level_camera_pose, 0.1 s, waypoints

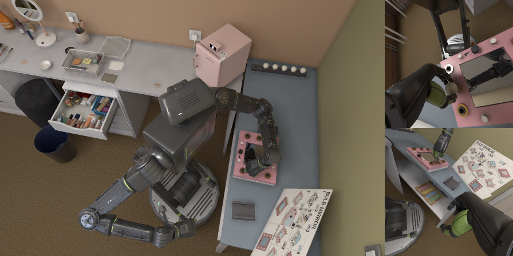R -26 1322 238, -2 96 27, 98 -3 18, 26, tips 15 18 124, 15 75 126, 6 43 74, -10 40 66, -21 39 59. L 335 1353 508, 37 93 0, 93 -37 1, 29, tips 16 -24 124, 24 -67 125, 6 -67 124, -10 -42 56, -22 -41 51. Base. Camera 1441, 0 87 49, 100 0 0
R493830310498596527598497518026t500500500i500500500m500500500r500500500l500500500 L584838377537593500593463501029t500500500i500500500m500500500r500500500l500500500 B500500500

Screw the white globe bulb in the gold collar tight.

R493830310498596527598497518027l499500500 L584839378528593477570463439014t500482496i500505498m500507498r499499500
